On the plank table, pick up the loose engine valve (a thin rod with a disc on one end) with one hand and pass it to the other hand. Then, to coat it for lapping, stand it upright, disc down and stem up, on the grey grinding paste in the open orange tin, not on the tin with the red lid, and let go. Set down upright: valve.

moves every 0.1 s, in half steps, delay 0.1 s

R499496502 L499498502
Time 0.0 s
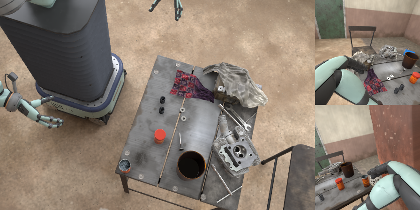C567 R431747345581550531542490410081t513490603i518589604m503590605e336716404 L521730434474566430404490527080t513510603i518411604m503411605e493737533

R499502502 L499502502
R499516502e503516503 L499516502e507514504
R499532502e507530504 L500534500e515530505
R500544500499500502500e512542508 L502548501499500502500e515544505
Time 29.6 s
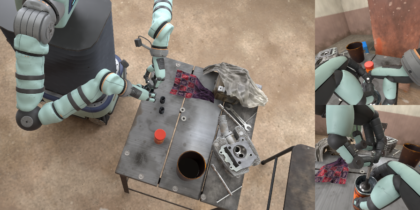C567 R509774376536580547579501438031t513517604i517560605m504561605e407755342 L507758375453583469446501584000t516469590i517456592m505462554e516740481

L499500502
L499500504
L499500504
hold
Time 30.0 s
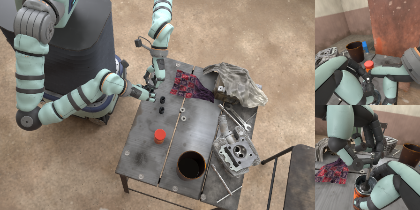C567 R509774376536580547579501438031t513517604i517560605m504561605e407755342 L507759375453583469446501584000t516469590i517456592m505462554e516740481

L497498501
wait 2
Lt500497499
Lt500499500i500501500
Lt500501500i500499500
Lt500502500
Lt500502500i500498500
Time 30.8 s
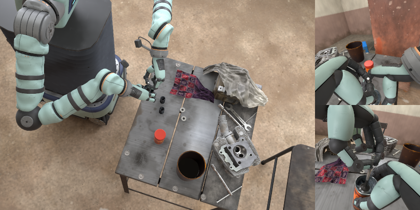C567 R509774376536580547579501438031t513517604i517560605m504561605e407756342 L507759375453583469446501584000t515470591i517455592m505462554e516740481

Lt500503500i500497500
Lt500506500i500493500m500500501
Li499492499m500501504
Lt499503500i498493500m500500505
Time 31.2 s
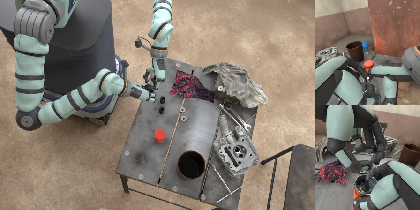C567 R509774376536580547579501438031t513517604i517560605m504561605e407755342 L507759375454583469446501584004t515473591i517452592m505462554e516740481

Lm500500505
L499494504t499502500i499497500m500500505
L503488505t499505500i499495500
L508480509
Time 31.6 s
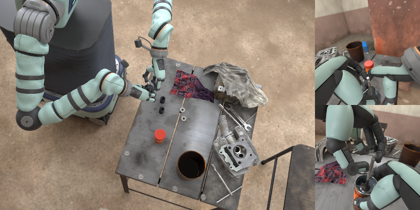C567 R509774376536580547579501438031t513517604i517560605m504561605e407755342 L507759375453583469446501584010t515477591i515445592m505463560e516740481

L511472512
L515464513t500501500
L520452515
L523442518
